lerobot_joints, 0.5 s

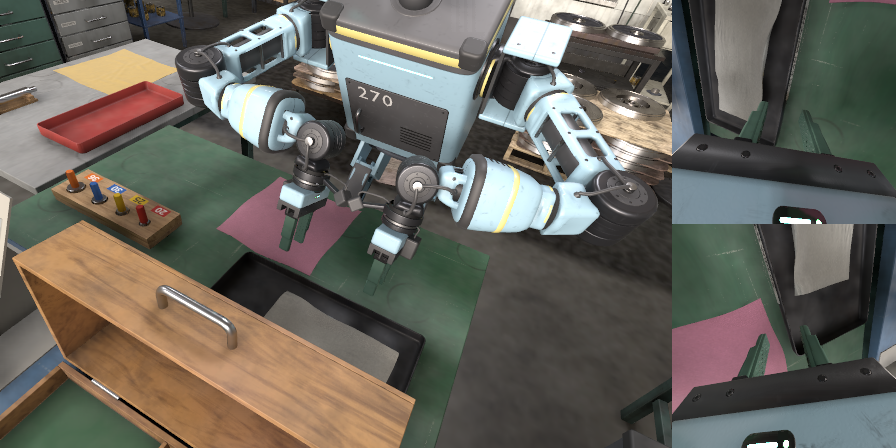R joints 110 18 -91 105 58 -89 0, 511 -27 83, 36 -2 -93, 93 -3 36, 44. L joints 105 42 -85 117 57 -83 -15, 515 157 80, 36 -2 -93, -93 2 -36, 44. Torso joints 359. Base. Camera 971 252 634, -68 -28 -68, -47 87 11
{"right_j1.pos": 109.7, "right_j2.pos": 18.3, "right_j3.pos": -90.8, "right_j4.pos": 105.4, "right_j5.pos": 57.8, "right_j6.pos": -89.0, "right_j7.pos": -0.3, "right_grip.pos": 40, "left_j1.pos": 105.0, "left_j2.pos": 41.7, "left_j3.pos": -85.5, "left_j4.pos": 117.2, "left_j5.pos": 56.9, "left_j6.pos": -83.4, "left_j7.pos": -15.4, "left_grip.pos": 40, "t1.pos": 359.0, "forward.pos": 0.0, "left.pos": 0.0, "turn_left.pos": 0.0}

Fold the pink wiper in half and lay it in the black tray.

{"right_j1.pos": 107.9, "right_j2.pos": 37.8, "right_j3.pos": -88.6, "right_j4.pos": 122.2, "right_j5.pos": 70.2, "right_j6.pos": -89.8, "right_j7.pos": -4.5, "right_grip.pos": 45, "left_j1.pos": 103.8, "left_j2.pos": 24.9, "left_j3.pos": -84.4, "left_j4.pos": 115.6, "left_j5.pos": 67.6, "left_j6.pos": -94.3, "left_j7.pos": -2.2, "left_grip.pos": 44, "t1.pos": 359.4, "forward.pos": 0.0, "left.pos": 0.0, "turn_left.pos": 0.0}
